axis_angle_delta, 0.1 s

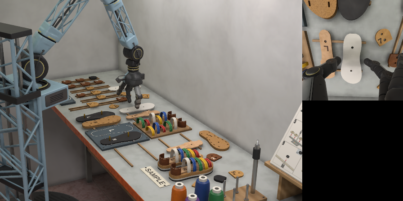R 551 -213 54, 0 0 -100, 43 90 0, 67, tips 0 -46 176, 30 125 157, 0 44 178, -30 125 157. Base. Camera -1354 -1748 1020, 75 56 -36, 60 -80 1

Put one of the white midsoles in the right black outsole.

position: 0.0 -0.1 -0.5; rotation: 0.55 -0.80 0.25 0.1; gripper: 6.8; thumb: 0.0 -0.1 0.0; index: 0.0 0.0 0.0; middle: 0.0 0.0 0.0; ring: 0.0 0.0 0.0
base: 0.0 0.0 0.0
